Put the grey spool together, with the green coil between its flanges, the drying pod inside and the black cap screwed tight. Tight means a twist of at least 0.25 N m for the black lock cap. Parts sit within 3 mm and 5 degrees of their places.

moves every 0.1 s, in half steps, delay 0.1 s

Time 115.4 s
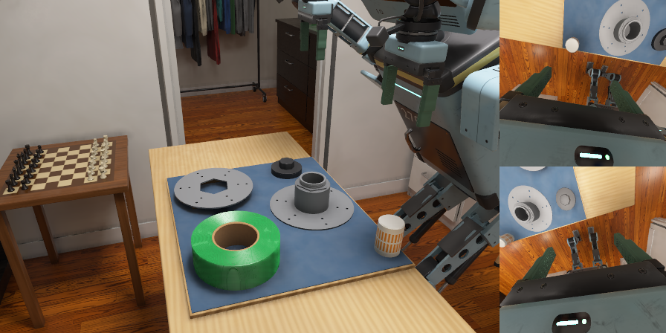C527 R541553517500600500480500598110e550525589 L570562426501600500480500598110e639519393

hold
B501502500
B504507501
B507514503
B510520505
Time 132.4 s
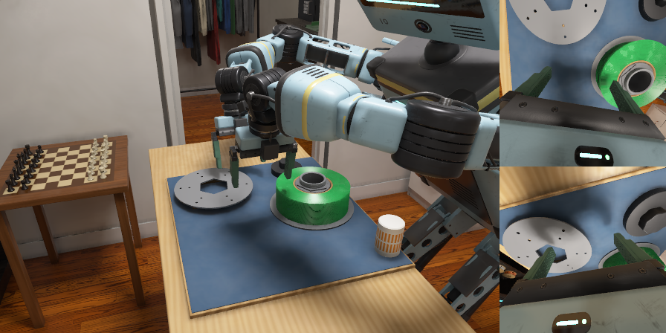C527 R491619490508596472596501529110e529556570 L503607444495598519595499531110e565554381

R406500525503490502500 L416528526503486502500e467520578
R411500523503490502500 L436550520502490501500
R429502520504492500500 L463560510
R451500512503494502500 L486554503
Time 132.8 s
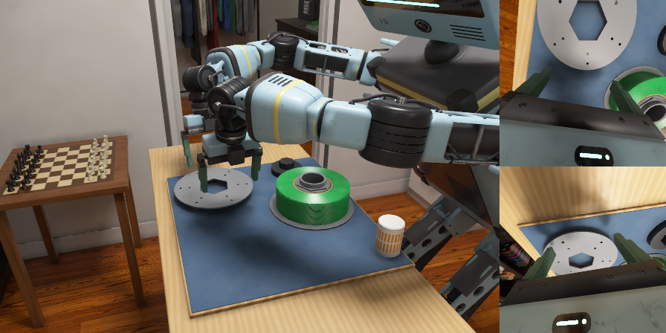C527 R471619496510597476593500536110e525560561 L487614449494598520592498539110e557559398

R473500507 L498534499
R486500503 L501514498
R493500503502500501500
hold
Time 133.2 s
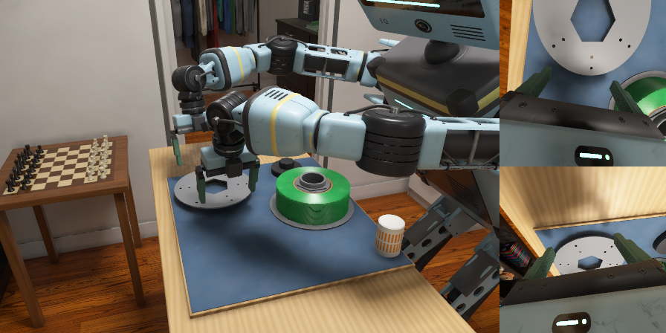C527 R466619497509597477593500538110e524562555 L486620449493598520592499539110e556563399

hold
hold
R501512498 L497514501
R500526496 L497528501502500501500
R502542492 L496544502502498501500
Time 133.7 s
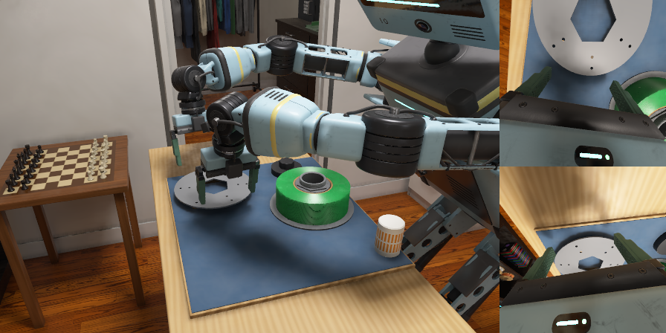C527 R466619497509597478593500538110e523562554 L486621449493598520592499539110e556564399

R506544487 L492546505
R508530484502500501500 L492534514
R506510483 L491512518
R505502489
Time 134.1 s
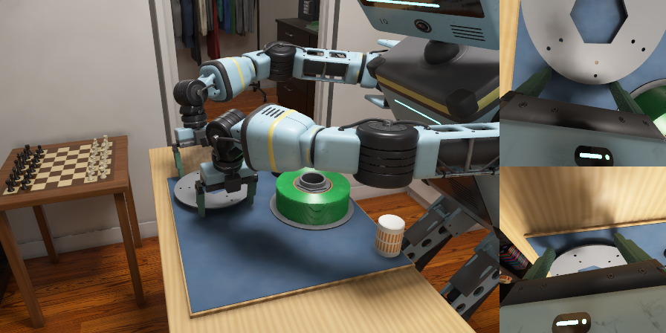C527 R467628495509597478593500538110e523566553 L485630450492598520592499540110e555569401

hold
R505500491 L496498507
hold
hold
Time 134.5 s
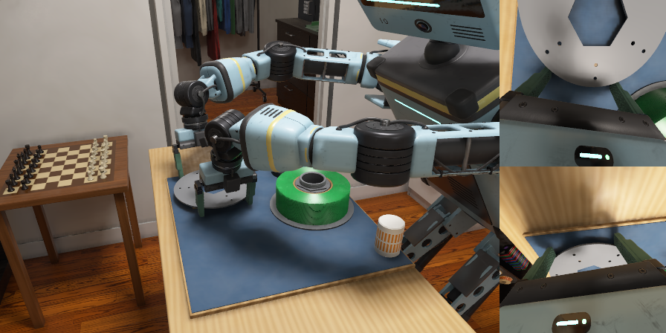C527 R467628494508597479593500538110e523566553 L485630451493598520592499539110e555570403

R505490491 L498490508
R506478490 L499478506e504482498
R516460489497502498500 L503458502502502504500e505468489
R531444488497508498500 L513442498502506501500
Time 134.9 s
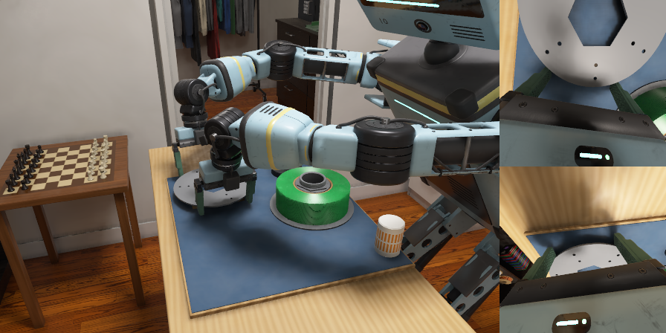C527 R467626494508598479593500538110e523564553 L484628451493598520592499539110e555568403

R553432485498514499500e517450538 L526432492502512501500
R572430481498518499500e521444543 L541430487502516501500
R589440477499518497500e524452545 L554440481502518501500
R598456473498518496500e523460540 L565456481502518501500
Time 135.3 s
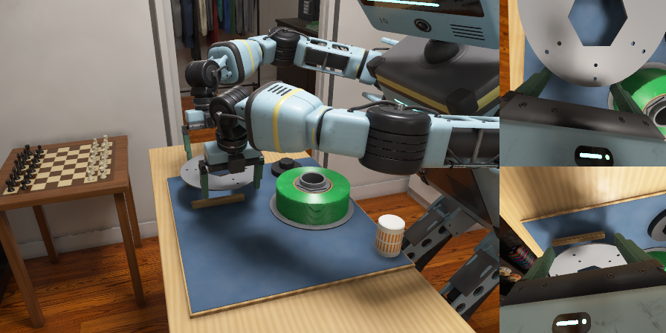C527 R476613492505597478596501528110e526555561 L490615448494598520595499530110e558560396

R602474471497516498500 L573474479502516501500
R605488470497512498500 L579490478503512499500
R605496470499512497500 L582498477503512499500
R605498470499510497500 L582500477503512499500e541490436
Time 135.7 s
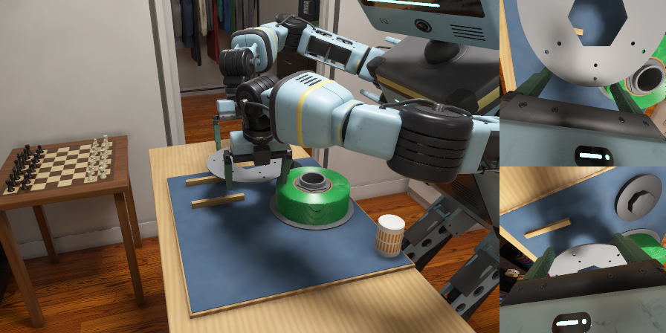C527 R497607488503597477599501516110e531548568 L505609442497598521598499518110e564556380

R605500470498510499500 L583500478503510499500e543490440
R605500470497510498500 L583500478502510501500
R599504471498508496500e506474487 L578504479500510500500
R587508473499506497500 L571508480501508498500
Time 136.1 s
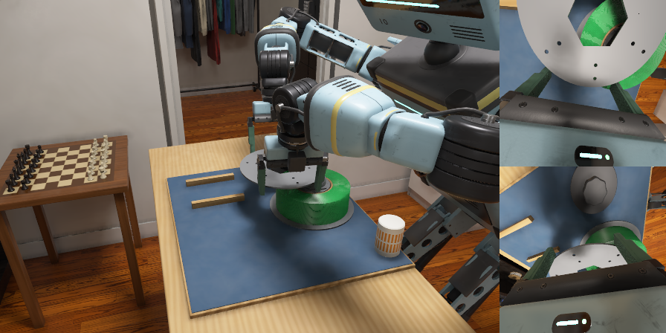C527 R519608482500597477600501507110e533543570 L523609436498598522600500510110e574555366

R566514479 L556514485
R546514486 L540516492
R527510490 L523510497
R511504493498498499500 L509504501
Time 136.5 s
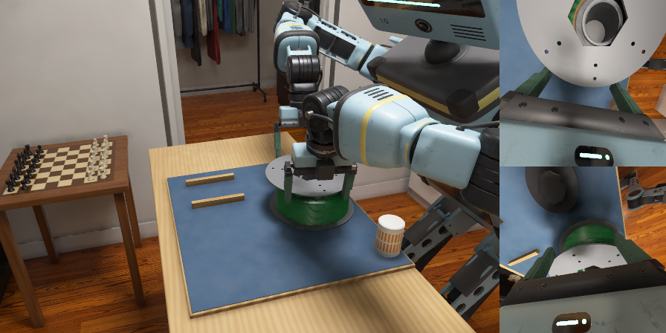C527 R533610478500597477600501503110e533540566 L536612432500598522600499506110e580557359

R505500496
hold
hold
R505504496497498498500 L501502505500500500500
R508512495 L502508508
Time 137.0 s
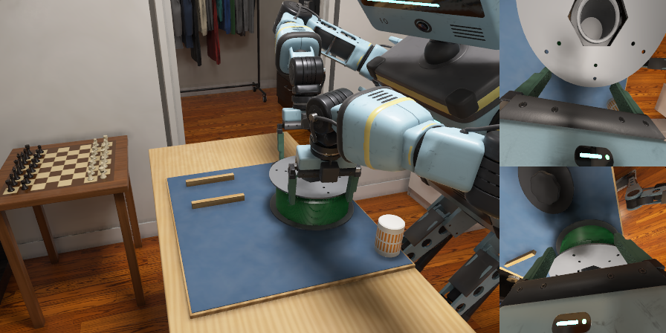C527 R534611478500597477600500503110e533540565 L537613432500598522600499506110e581557358

R507518497497500498500 L501514510500500500500
R503518495 L499518509
R501516494 L499516506
R502514492 L499514506
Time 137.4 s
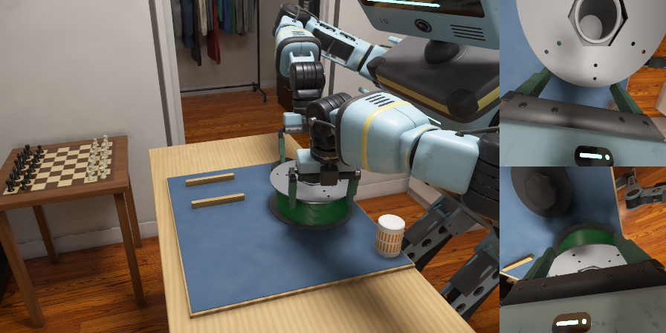C527 R535614478501597476600500502110e532542566 L537616433501598520600498505110e580558359

hold
hold
hold
R501500503 L499500497
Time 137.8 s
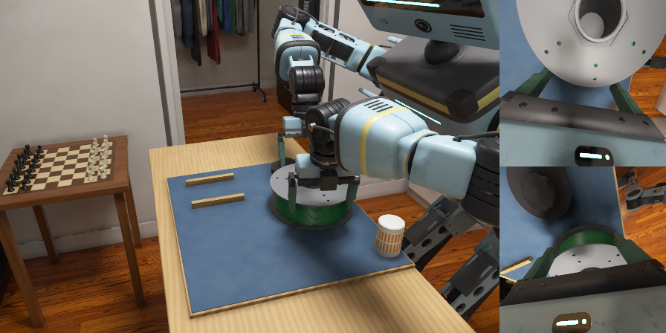C527 R535616478501597477600499502110e532543565 L537618432501598520600498505110e580559359

R500502512500498500494 L500498488
R495502527504494500500e507498519 L501486479500500500500
R490500536506488501489 L505470477498500499493
R484498537510478503500 L522454476496498500500e523470488
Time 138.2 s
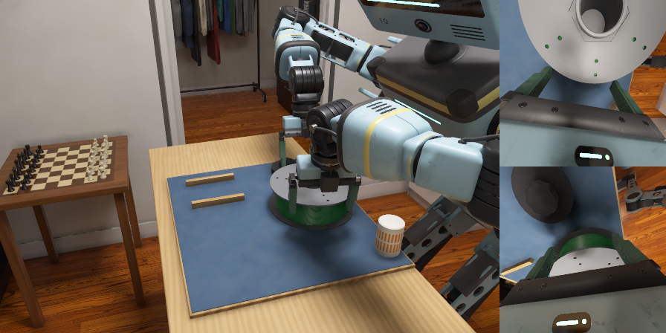C527 R535617481501597478600500504104e532543568 L537617430501598521600498505110e582559357

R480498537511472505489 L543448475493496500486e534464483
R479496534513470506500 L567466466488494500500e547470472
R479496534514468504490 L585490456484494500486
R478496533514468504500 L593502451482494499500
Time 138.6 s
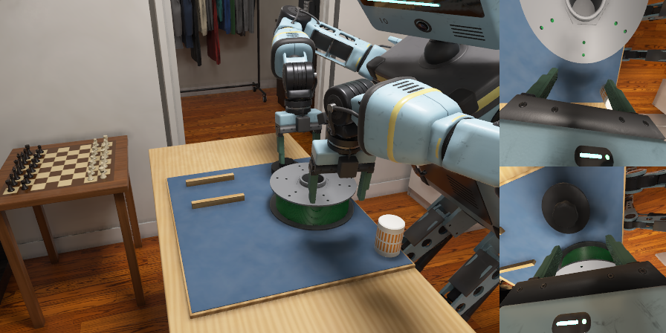C527 R531616489502599486597502523082e534543571 L546607424500599515600499508089e589553353

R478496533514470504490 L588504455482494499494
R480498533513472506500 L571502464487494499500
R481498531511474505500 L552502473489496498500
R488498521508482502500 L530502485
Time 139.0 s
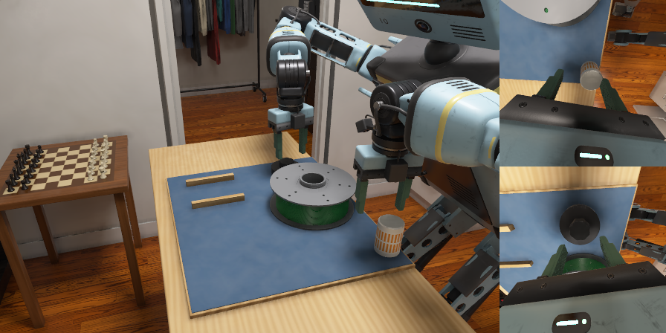C527 R526615496501600496589501545062e534544573 L564608415500600504599500512069e601552346

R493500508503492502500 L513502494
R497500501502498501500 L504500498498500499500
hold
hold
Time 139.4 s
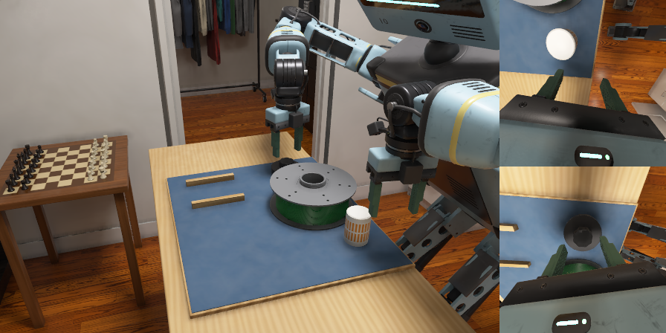C527 R524615499500600500585500553062e535544574 L568608413500600501599500513069e603552344

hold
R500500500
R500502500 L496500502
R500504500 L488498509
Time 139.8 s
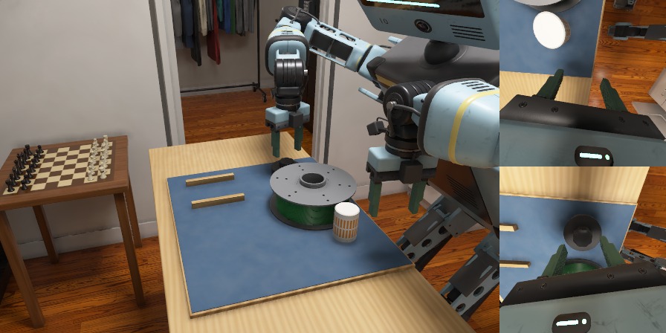C527 R524615499500600500585500553062e535544574 L568608413500600500599500513069e603552345

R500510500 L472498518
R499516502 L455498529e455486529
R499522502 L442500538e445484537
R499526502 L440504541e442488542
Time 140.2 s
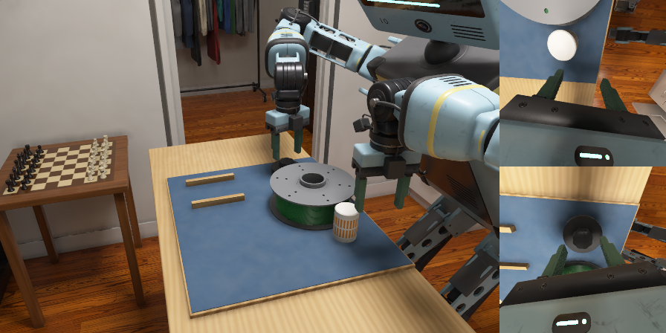C527 R524618499500600500585500553062e534545573 L561607418500600500599499513069e597551348

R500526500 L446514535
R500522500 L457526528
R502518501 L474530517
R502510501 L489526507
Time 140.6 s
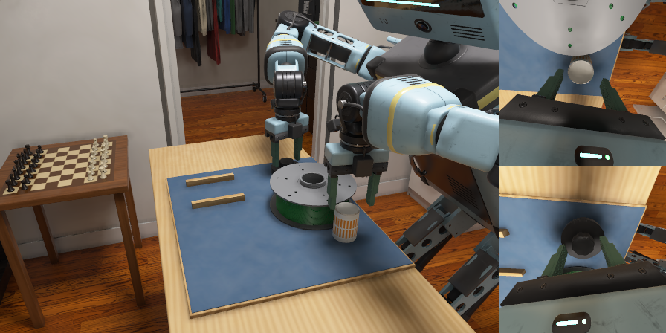C527 R524623499500600500585500553062e533547573 L550612425501600500599499513069e586550356

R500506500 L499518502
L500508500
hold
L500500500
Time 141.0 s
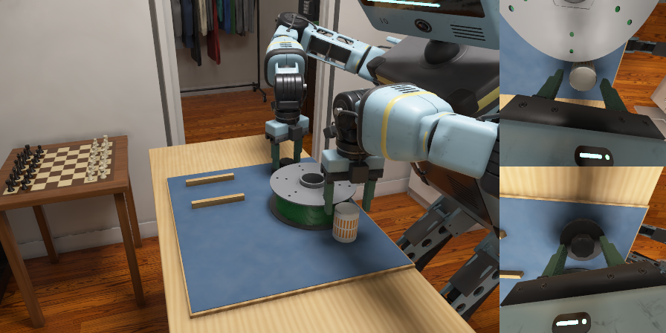C527 R524624499500600500585500553062e533548573 L550615425500600500599500513069e584552357

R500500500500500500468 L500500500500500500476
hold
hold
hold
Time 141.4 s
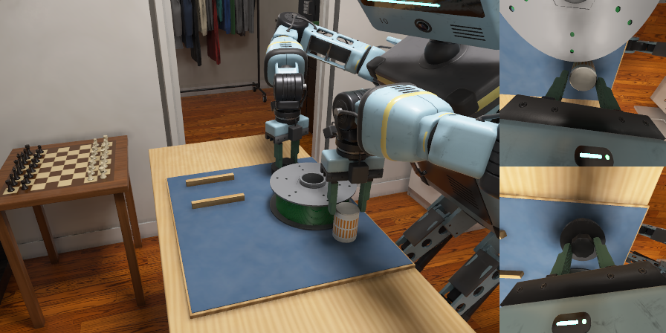C527 R524624499500600500585500553040e533548573 L550615425500600500599500513049e584552357

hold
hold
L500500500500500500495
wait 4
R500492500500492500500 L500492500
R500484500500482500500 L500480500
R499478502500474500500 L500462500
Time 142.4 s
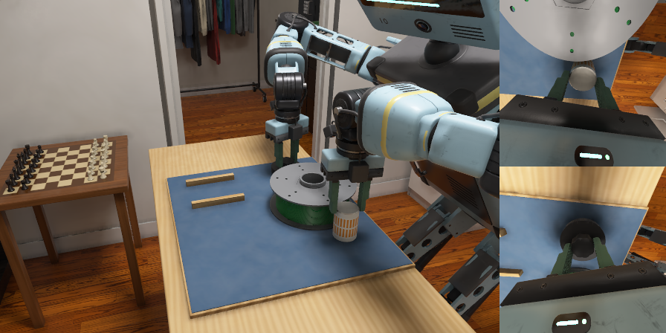C527 R524623499500600500583500556040e533548573 L550614425501600500599499513048e584552357

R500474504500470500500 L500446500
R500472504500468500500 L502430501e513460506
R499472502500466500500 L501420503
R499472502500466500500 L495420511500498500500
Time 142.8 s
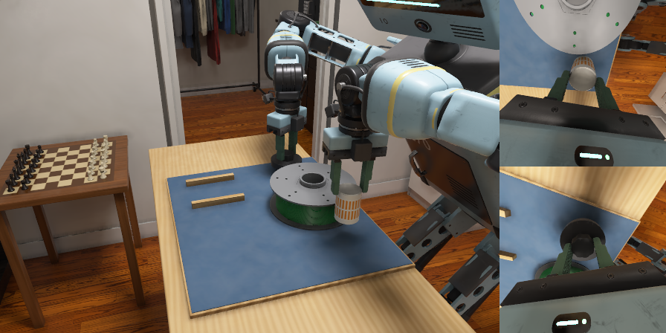C527 R524617500500600500568500574040e534547575 L550601425500600500599500513048e586546358

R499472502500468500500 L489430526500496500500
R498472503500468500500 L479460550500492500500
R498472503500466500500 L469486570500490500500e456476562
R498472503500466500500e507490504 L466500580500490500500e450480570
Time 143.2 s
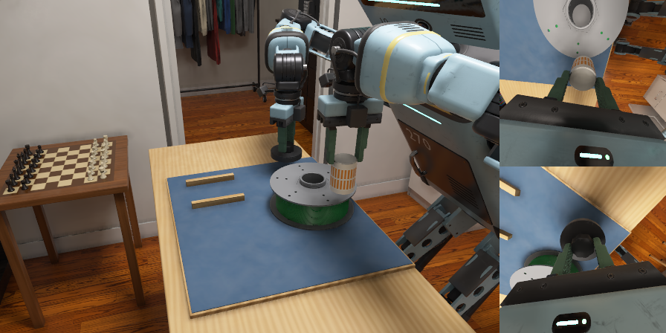C527 R524611500500600500547500588040e535546576 L546589433500600501599499517048e583539364

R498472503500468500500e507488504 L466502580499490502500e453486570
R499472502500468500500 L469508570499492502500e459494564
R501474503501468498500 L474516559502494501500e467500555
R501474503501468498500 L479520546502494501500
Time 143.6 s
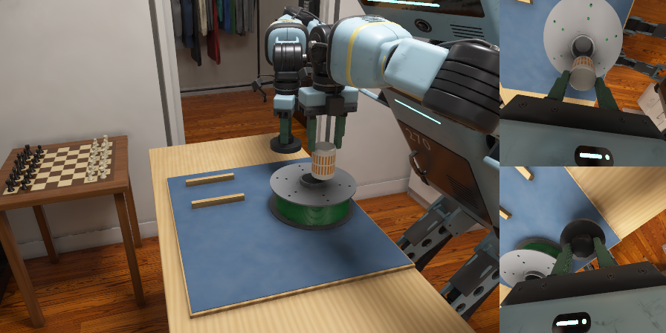C527 R524605501500600500523500597040e536544577 L539590449500600500597500523048e573536379

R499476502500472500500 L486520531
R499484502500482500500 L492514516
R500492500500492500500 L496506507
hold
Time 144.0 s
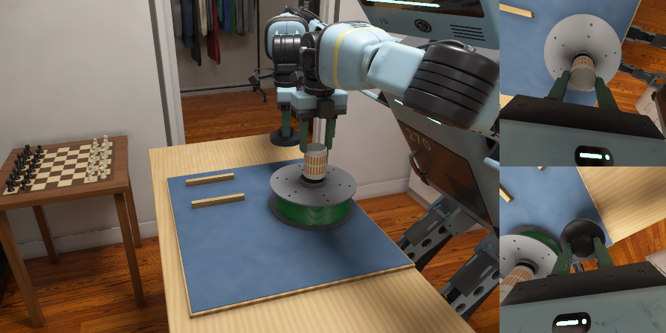C527 R524601501500600500506500600040e537544577 L536593455500600500597500526048e569537386

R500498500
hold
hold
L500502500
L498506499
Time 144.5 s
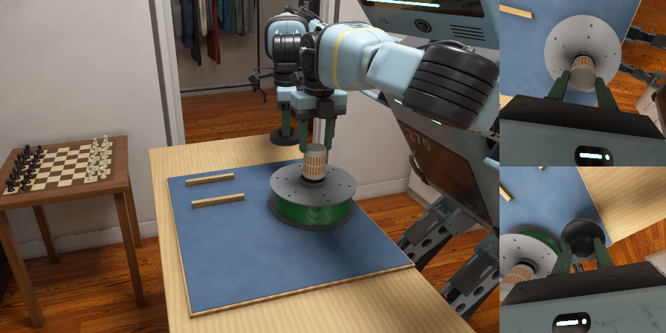C527 R524601501500600500506500600040e537543577 L536594455500600500597500525048e569538386

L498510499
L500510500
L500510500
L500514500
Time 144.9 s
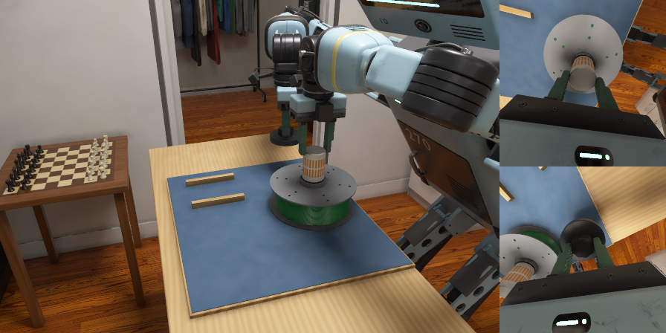C527 R523601501500600500506500600040e537543577 L536595455500600500597500525048e568539386

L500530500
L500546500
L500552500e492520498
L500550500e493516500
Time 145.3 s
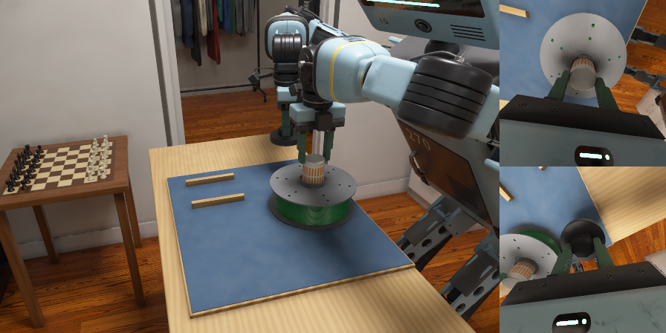C527 R524601501500600500506500600040e537543577 L536602455500600500597500526048e567542386

L500538500
L500524500502500501513
L500510500
hold
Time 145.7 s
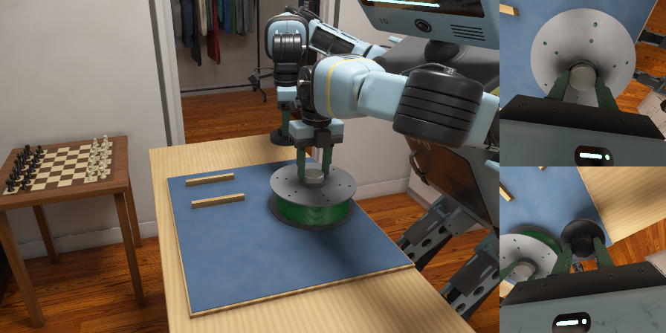C527 R523601501500600500506500600040e537543577 L536611455500600501597500525048e565545385

hold
L500500500
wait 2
R500496496500492500500 L501492498
R503492490500482500500 L501484494
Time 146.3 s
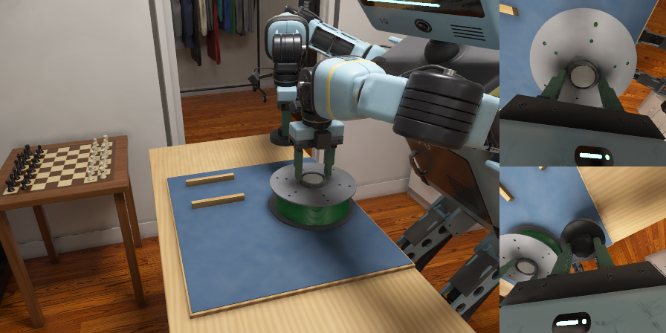C527 R524601501500600500506500600040e537543577 L536611455500600501597500526061e565545385

R506490483500474500500 L505480480
R506490475497470501500 L510480460
R508490467498468499500e490492473 L516484439
R510492460500468500500e489486461 L519490425
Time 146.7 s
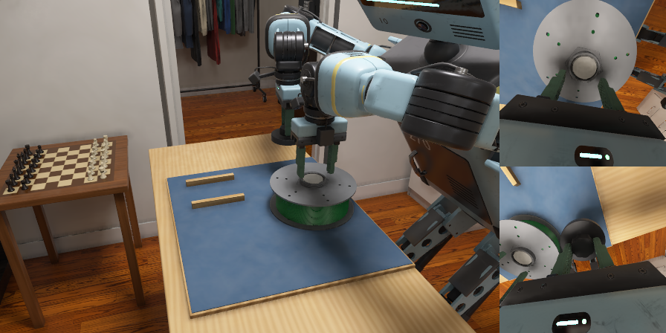C527 R524599498500600500488500599040e535543574 L537607451500600501597500526061e568544381

R514494446500468500500e484488448 L521494419
R517496433500468500500e480492436 L521494419498500499500
R519498425500468500500e481492428 L521494419
R520500421499466502500e483496424 L521494419
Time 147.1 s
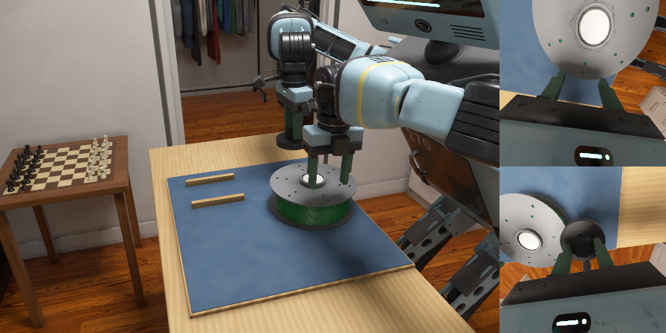C527 R527597486500600500464500593040e532541563 L542605434500600501597500526061e578545366

R521502419497466501500e487498422 L522494417
R522502422498468499500e490500424 L521492419
R521504424500470500500e493502423 L519494425
R518510427500470500500e495506427 L518494431
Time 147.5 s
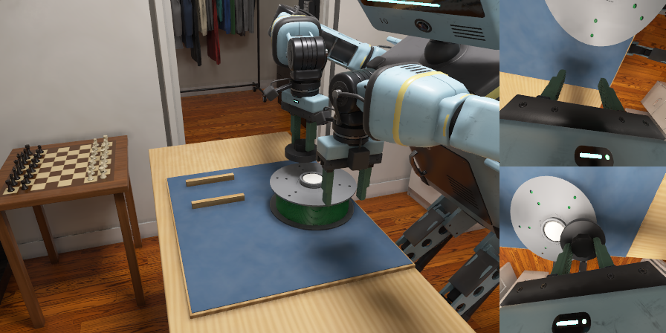C527 R532598469500600500442501581040e529540546 L546604416500600501597500526061e591547354

R514518443497476501500 L514496446
R510520460497482501500 L509498461
R506514478500490500500 L505498480
R502506492 L503498490
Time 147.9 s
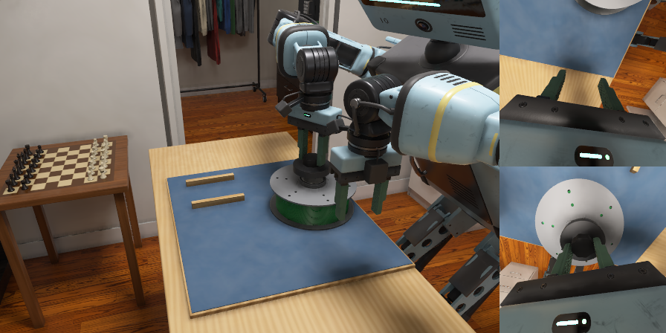C527 R535601456500600499428501569040e528542533 L549603404500600501597500526061e600550347

hold
hold
R500500500 L498500499
hold
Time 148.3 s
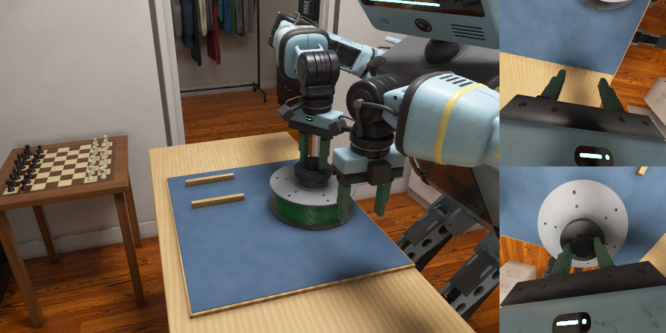C527 R535602455500600500427500568040e528543532 L550603403500600500597500526061e601550346

R500502500 L500500500
R502508501
R502514501499500502500
R502514501
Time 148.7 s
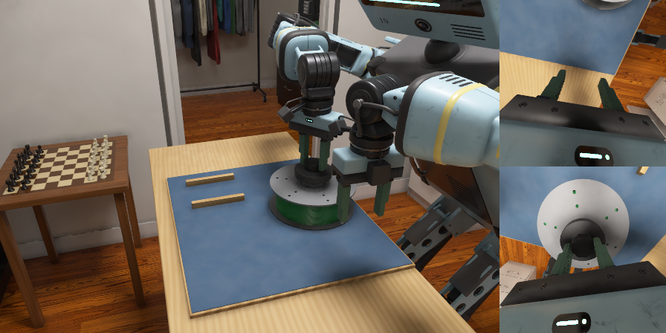C527 R536603455500600500427500568040e527543532 L550603402500600500597500526061e601550346

R502512501
R500512500
R499510502
R500506500
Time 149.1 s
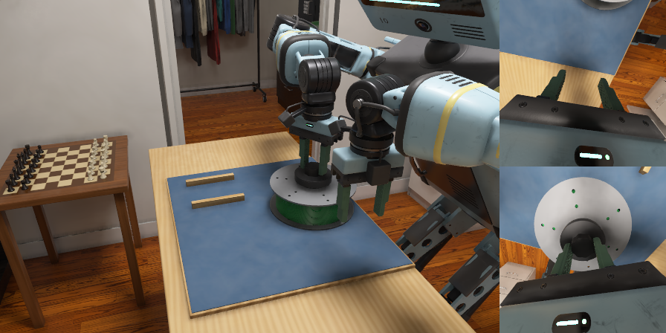C527 R536606455499600499427500568040e527544532 L550603403500600500597500526061e601550346

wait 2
R500504500500542500500
R500504500500586500500e509478496
R500506500500604500500
R500506500500604500500
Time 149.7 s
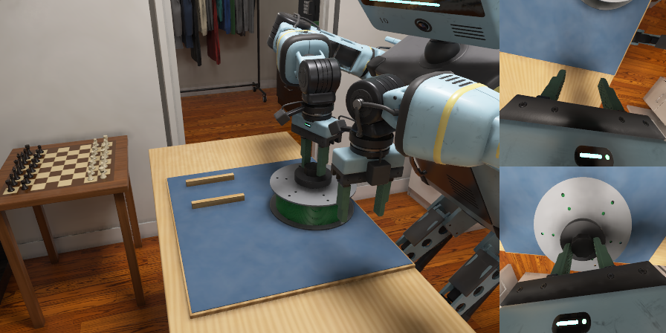C527 R536606455499600499451500587040e528542532 L550603403500600500597500526061e601550346

R500506500502606501500e514472492
R500506500502604501500
R500506500502604501500
R500506500502604501500e517470491
